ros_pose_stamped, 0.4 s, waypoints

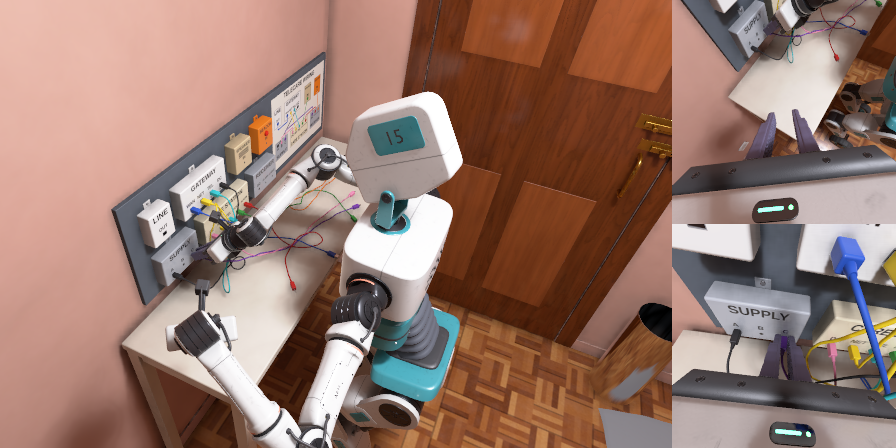R 582 148 125, 75 1 -66, 2 -100 1, 12. L 328 419 235, 38 -45 -81, -77 -64 0, 31. Base. Camera -147 877 1117, 29 -70 -66, -90 -43 6
right_pose: {position: {x: 0.5817, y: 0.1478, z: 0.1251}, orientation: {x: -0.911, y: -0.008, z: -0.413, w: 0.000}}
right_gripper: {position: 0.0119}
left_pose: {position: {x: 0.3283, y: 0.4187, z: 0.2345}, orientation: {x: 0.861, y: -0.403, z: 0.280, w: 0.130}}
left_gripper: {position: 0.0308}
base: {forward: 0.0000, left: 0.0000, turn_left: 0.000}

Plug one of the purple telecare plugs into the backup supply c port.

right_pose: {position: {x: 0.5879, y: 0.1485, z: 0.1251}, orientation: {x: -0.906, y: -0.003, z: -0.422, w: 0.005}}
right_gripper: {position: 0.0309}
left_pose: {position: {x: 0.3309, y: 0.4187, z: 0.2336}, orientation: {x: 0.862, y: -0.403, z: 0.280, w: 0.131}}
base: {forward: 0.0003, left: 0.0001, turn_left: 0.000}
